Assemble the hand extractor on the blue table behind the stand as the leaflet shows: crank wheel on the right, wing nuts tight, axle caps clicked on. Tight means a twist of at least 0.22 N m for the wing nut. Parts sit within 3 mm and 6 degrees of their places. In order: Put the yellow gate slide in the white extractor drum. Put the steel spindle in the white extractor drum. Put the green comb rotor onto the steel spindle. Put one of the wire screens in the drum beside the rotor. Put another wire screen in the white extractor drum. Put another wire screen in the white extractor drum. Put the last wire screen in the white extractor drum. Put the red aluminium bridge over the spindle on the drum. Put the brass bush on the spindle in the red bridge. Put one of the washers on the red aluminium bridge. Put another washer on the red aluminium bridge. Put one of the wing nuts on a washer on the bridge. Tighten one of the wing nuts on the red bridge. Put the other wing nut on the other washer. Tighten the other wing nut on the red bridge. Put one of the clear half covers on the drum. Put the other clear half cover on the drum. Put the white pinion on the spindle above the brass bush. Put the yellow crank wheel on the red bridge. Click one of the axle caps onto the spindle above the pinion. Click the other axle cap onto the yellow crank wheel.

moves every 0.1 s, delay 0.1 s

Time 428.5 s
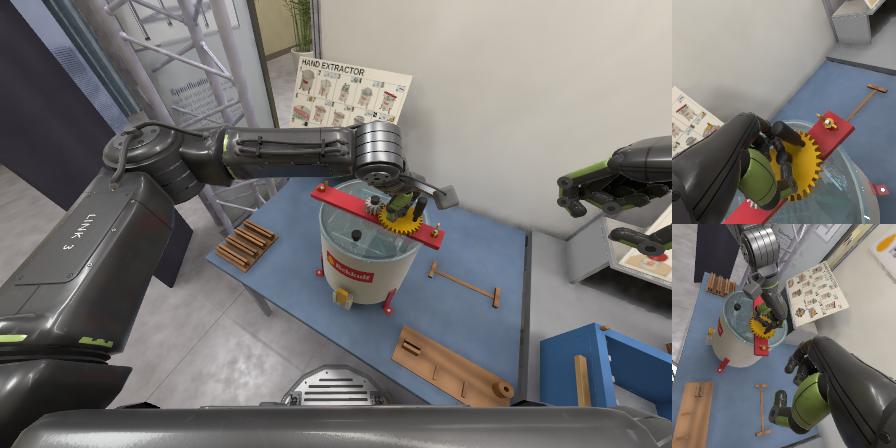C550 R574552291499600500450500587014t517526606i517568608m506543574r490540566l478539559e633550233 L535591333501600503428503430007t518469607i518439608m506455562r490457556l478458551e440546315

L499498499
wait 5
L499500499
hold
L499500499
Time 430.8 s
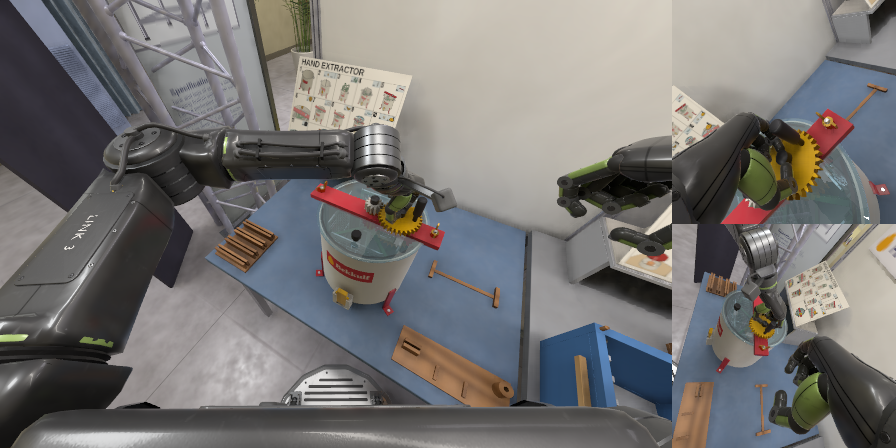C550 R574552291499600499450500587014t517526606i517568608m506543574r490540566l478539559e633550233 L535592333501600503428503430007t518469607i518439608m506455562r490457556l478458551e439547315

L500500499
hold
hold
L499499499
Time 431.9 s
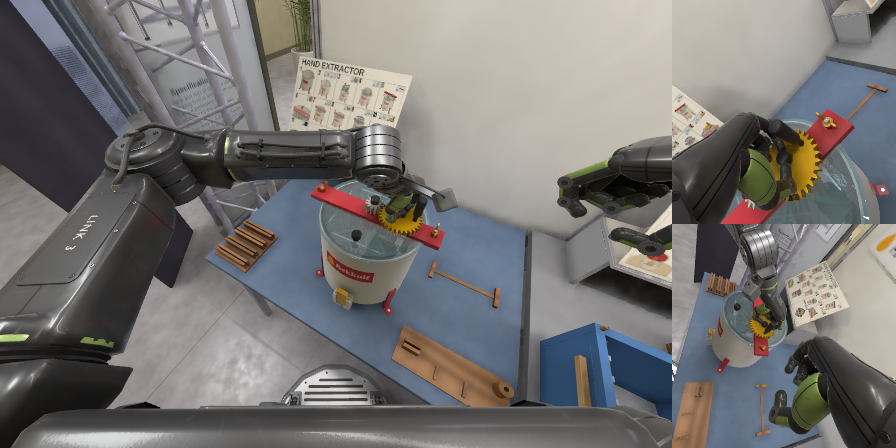C550 R574552291499600500450500587014t517526606i517568608m506543574r490540566l478539559e633550233 L536592333501600503428503430006t517469607i519439608m506455564r490458557l479459552e440547315

L499499499
hold
L499500499
L499501499
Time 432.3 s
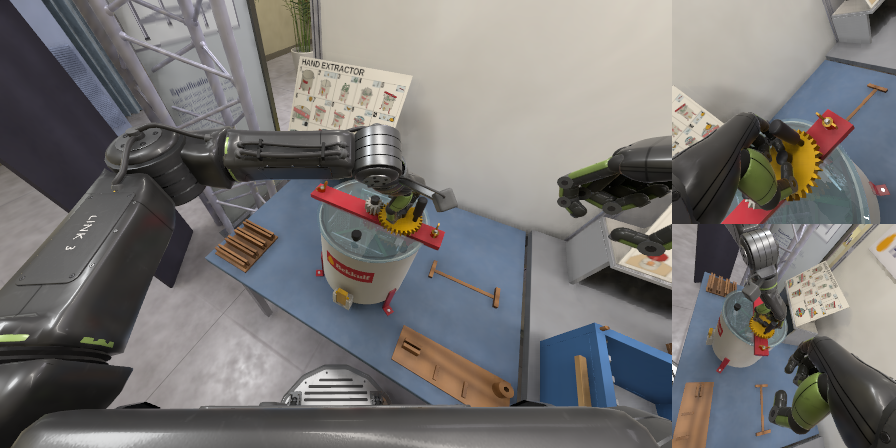C550 R574552291499600500450500587014t517526606i517568608m506543574r490540566l478539559e633550233 L536592333501600503428503430006t519469607i518439608m506455563r490457556l478458551e440547315

L499502499
L499502499
L499503499
L499504499
L499505499
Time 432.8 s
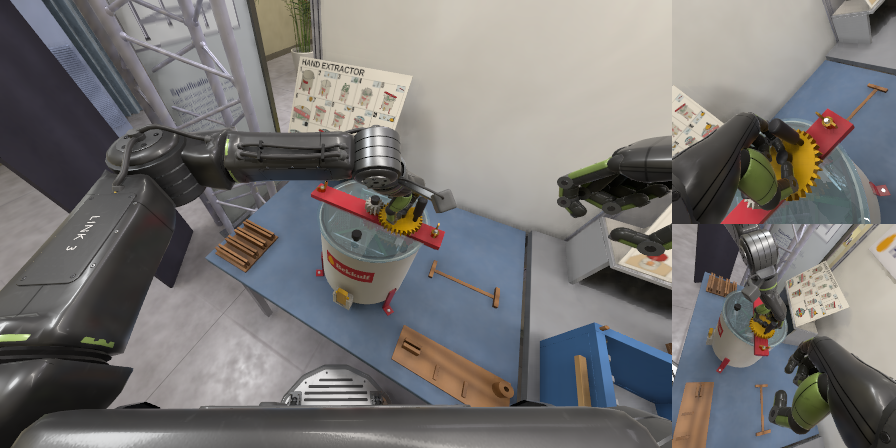C550 R574552291499600500450500587014t517526606i517568608m506543574r490540566l478539559e633550233 L536593334502600503428503430006t519468607i518439608m506455563r490457556l478458551e440547315

L499506499
L500507499
hold
L500508499t501479488i505521487
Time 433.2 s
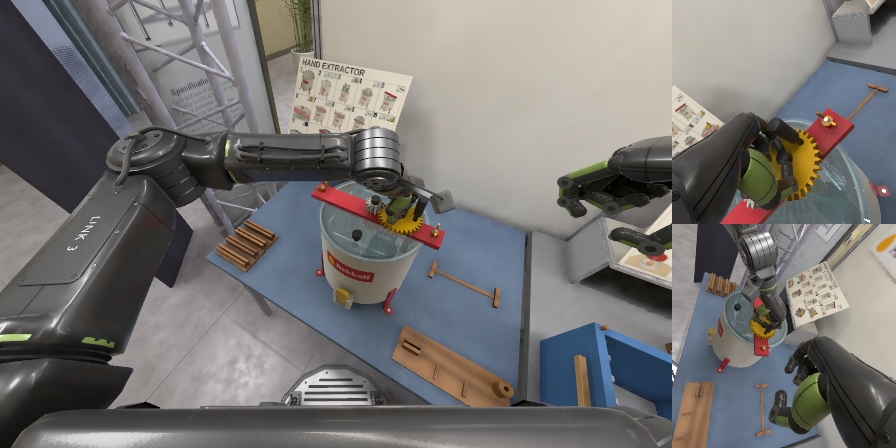C550 R574552291499600500450500587014t517526606i517568608m506543574r490540566l478539559e633550233 L536593334502600503428504430006t519468607i518439608m506455563r490457556l478458551e440548316

L500499499
hold
hold
L499500499
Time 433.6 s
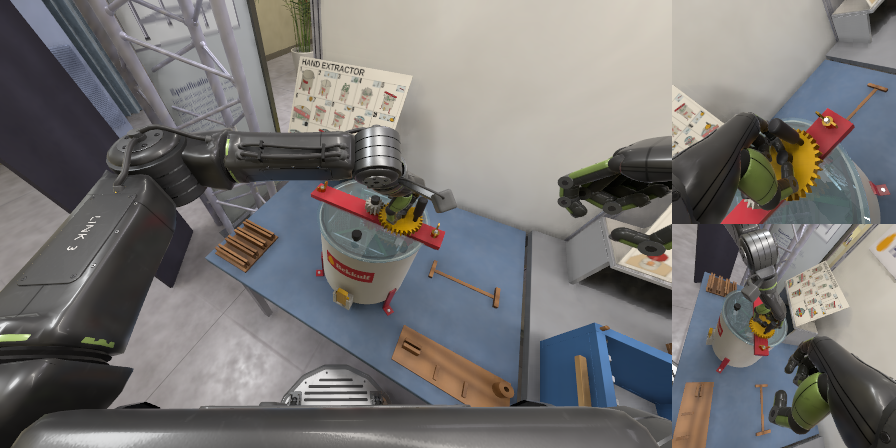C550 R574552291499600499450500587014t517526606i517568608m506543574r490540566l478539559e633550233 L536593333502600503428503430006t519469607i518440608m506455563r490457556l478458551e440548315

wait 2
Lt500488494i502512494
Lt500499500i500501500
Lt500502500i500498500
Lt500505501i500496500
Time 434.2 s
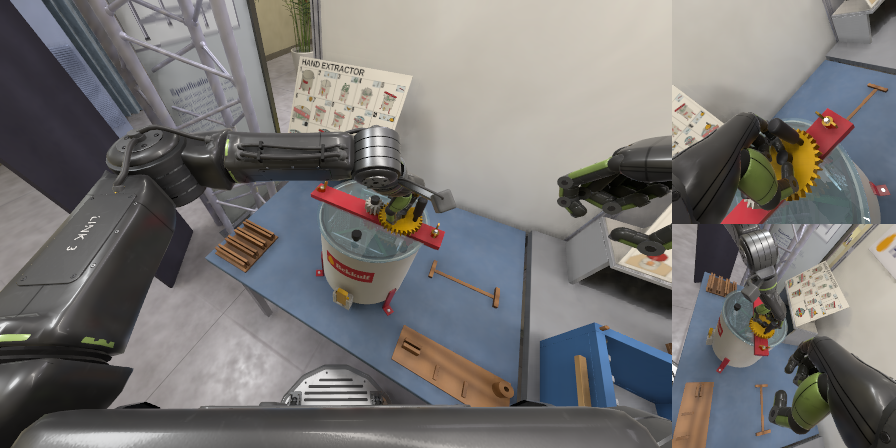C550 R574552291499600500450500587014t517526606i517568608m506543574r490540566l478539559e633550233 L535593334502600503428503430008t519470607i518439609m506455563r490457556l478458551e440548315

Lt499507500i499493499m500501503r500501502l500501501
L499499499t498506500m500500506r500500504l501503503
L499499498t498504499m500501507r500501504l500501504
Lt498502499m500500506r500503504l500501503
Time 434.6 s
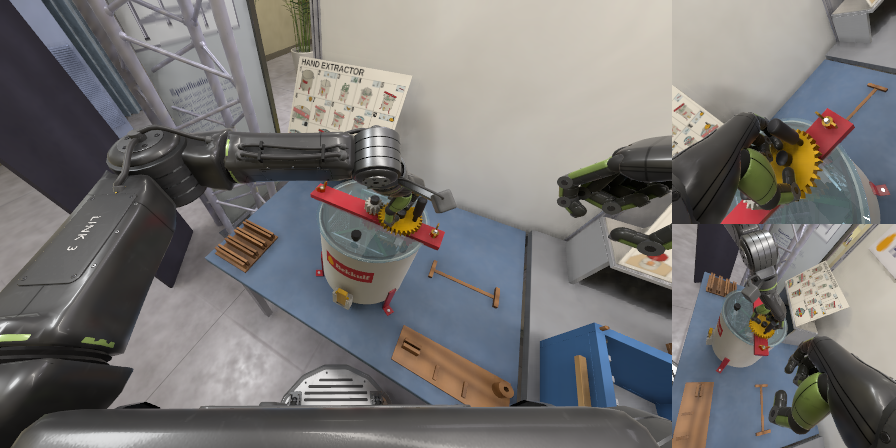C550 R574552291499600499450500587014t517526606i517568608m506543574r490540566l478539559e633550233 L535593333501600503428503430017t518476607i517432608m506456568r490458559l478460553e439548315

Lt499500499m500500505r500502504l500499504
Lt500497500i500501500m500500503r500502503
Lr500500502
Lm500500501r500500502l500500501
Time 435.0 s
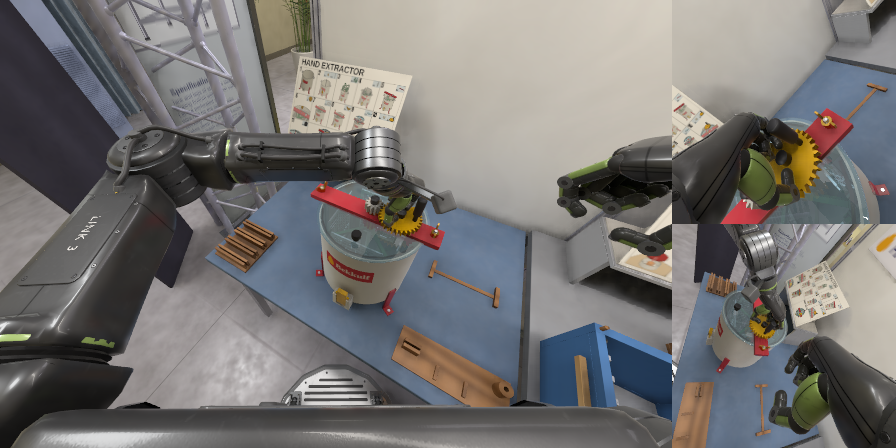C550 R574552291499600500450500587014t517526606i517568608m506543574r490540566l478539559e633550233 L536593333501600503428503430016t517475606i517432608m506456574r490460563l478459557e440548315

L499495499
L499489499r500500502
L499482499
L499474499l501501501
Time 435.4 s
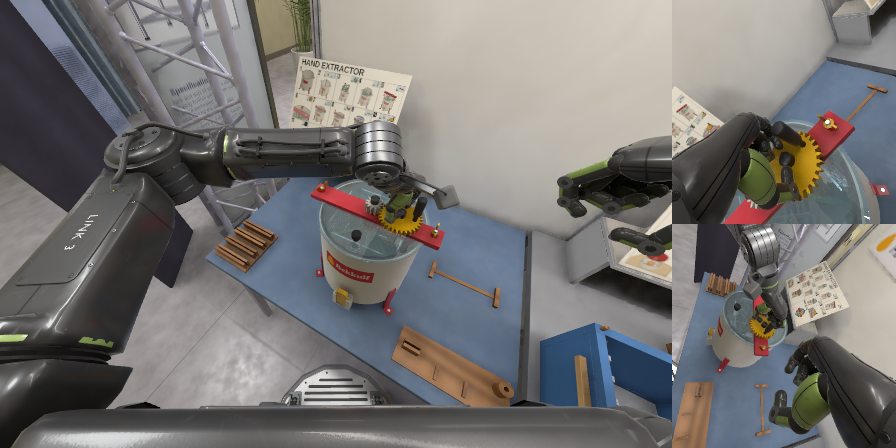C550 R574552291499600500450500587014t517526606i517568608m506543574r490540566l478539559e633550233 L536589333501600503428503430014t517474606i517433608m506456574r490460566l478460558e440546315

L490474497
L475481495
L462487493l500501501
L453486492e459492491
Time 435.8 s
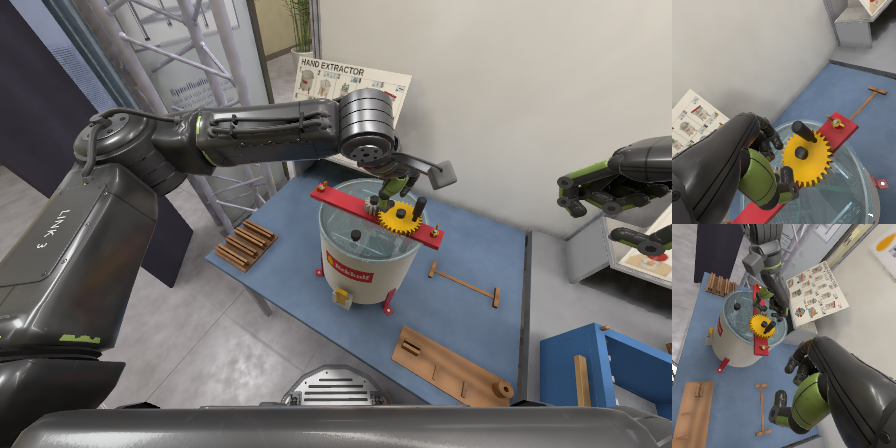C550 R574552291499600500450500587014t517526606i517568608m506543574r490540566l478539559e633550233 L526581332502600503429503430014t517474606i517433608m506456574r490460566l479461559e430542314

L450485491
L449485490499500501500
L449485490
L450484490
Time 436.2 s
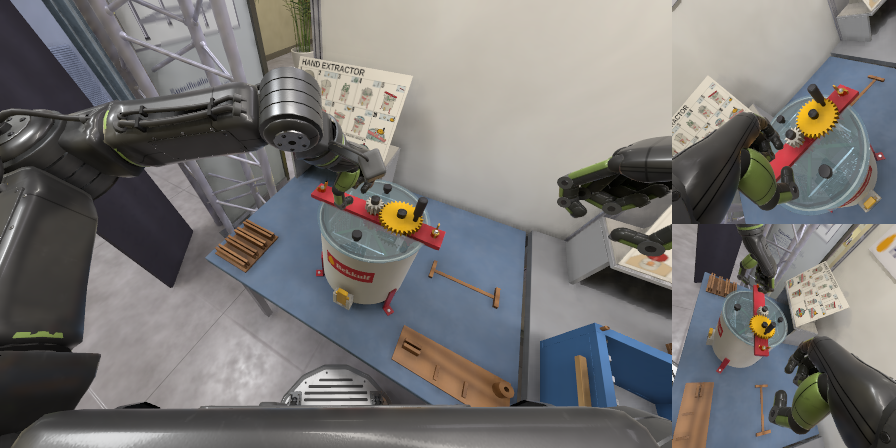C550 R574552291499600500450500587014t517526606i517568608m506543574r490540566l478539559e633550233 L504574328501600503429503430014t517474606i517433608m506456574r490460566l478461560e410540307

L450485491
L449485491499500500500e458498470
L449485491
L449485490
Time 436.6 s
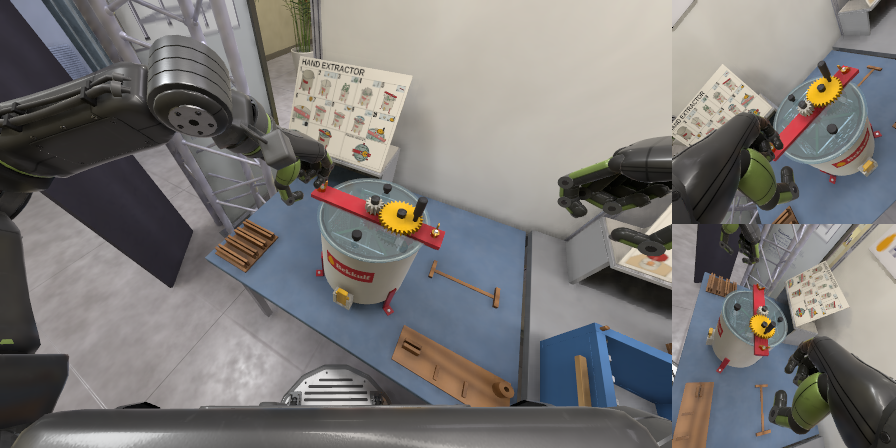C550 R575552291499600499450500587014t517526606i517568608m506543574r490540566l478539559e633550233 L482568325501600503429503430014t517474606i517433608m506456574r490460566l478461560e391540294

L449485491499500501500
L449485491
L450484491
L450485491499501500500
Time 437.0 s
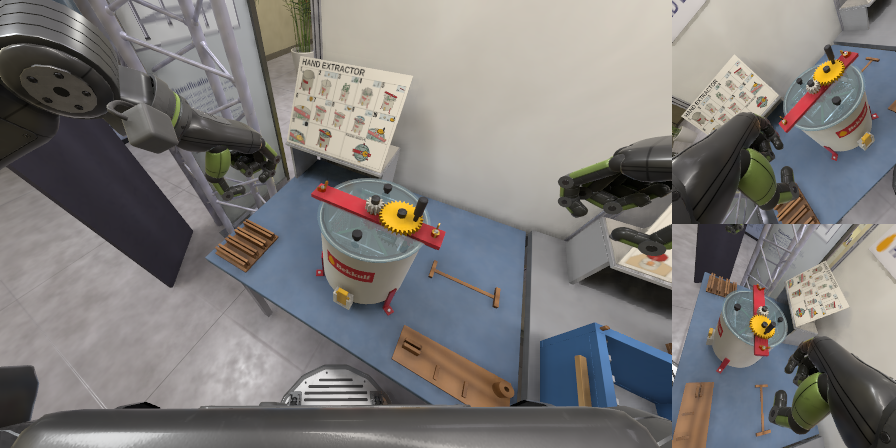C550 R575552291499600500450500587014t517526606i517568608m506543574r490540566l478539559e633550233 L463562322501600502429502430014t517474606i517433608m506456574r490460566l478461560e380542281

L450485491498501500500
L450485491
L450485492
L450487492
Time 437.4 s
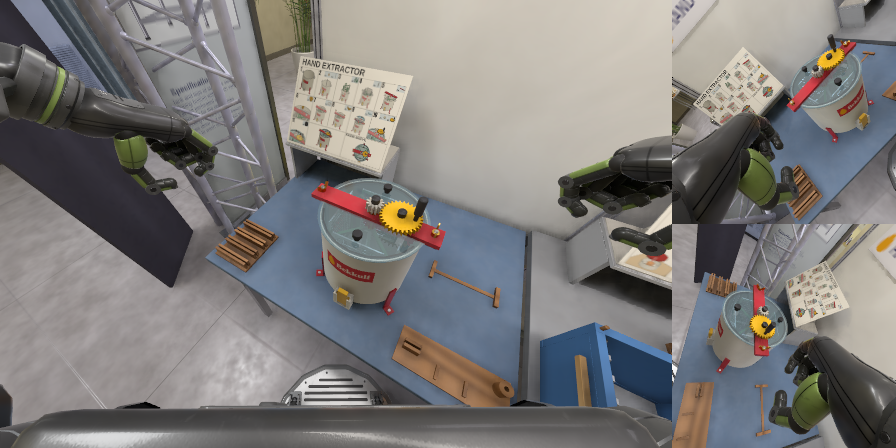C550 R575552291499600500450500587014t517526606i517568608m506543574r490540566l478539559e634550233 L441556318501600501428501430014t517474606i517433608m506456574r490460566l478461560e371545265

L458489493
L472492495499500501500
L486495498
L496497499
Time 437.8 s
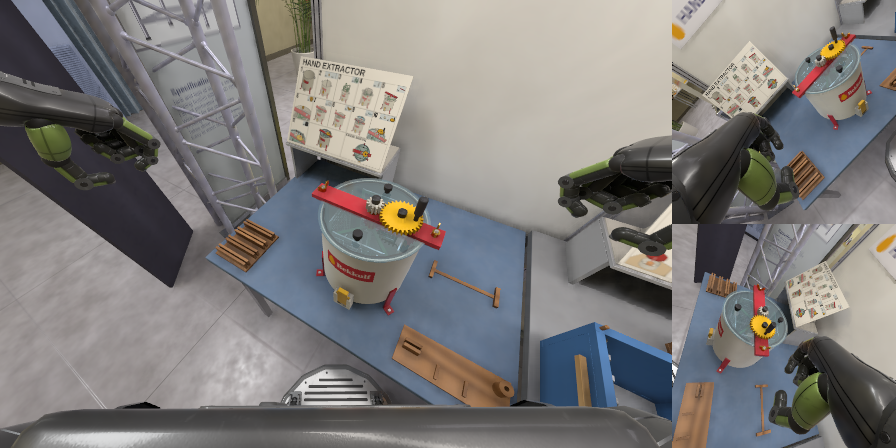C550 R575552291499600500450500587014t517526606i517568608m506543574r490540566l478539559e634550233 L425552316500600500428500430014t517474606i517433608m506456574r490460566l478461560e368546254

hold
hold
hold
hold
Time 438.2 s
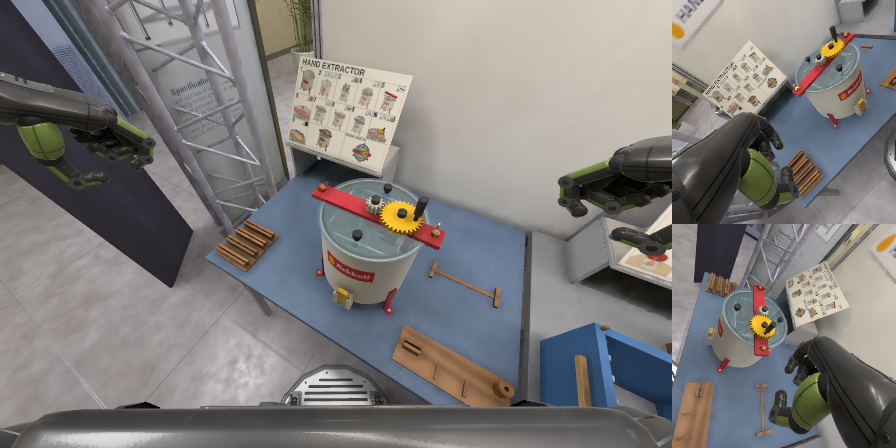C550 R575552291499600500450500587014t517526606i517568608m506543574r490540566l478539559e633550233 L424551316500600500428500430014t517474606i517433608m506456574r490460566l478461560e367546253

hold
hold
hold
hold
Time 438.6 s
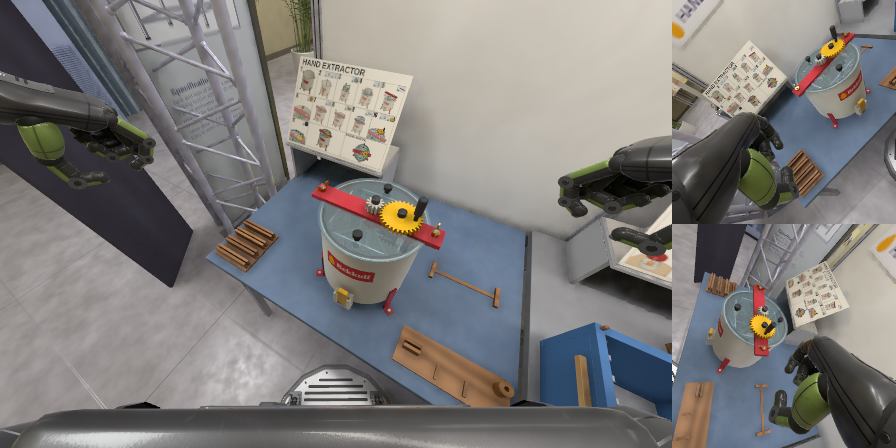C550 R575552291499600500450500587014t517526606i517568608m506543574r490540566l478539559e634550233 L424551316500600500429500430014t517474606i517433608m506456574r490460566l478461560e367546253

hold
hold
hold
hold
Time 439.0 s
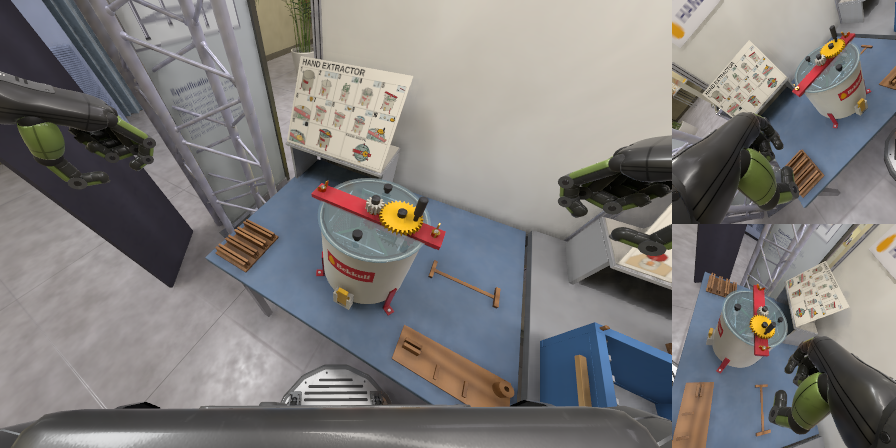C550 R575552291499600500450500587014t517526606i517568608m506543574r490540566l478539559e634550233 L424551316500600500429500430014t517474606i517433608m506456574r490460566l478461560e367546253

done
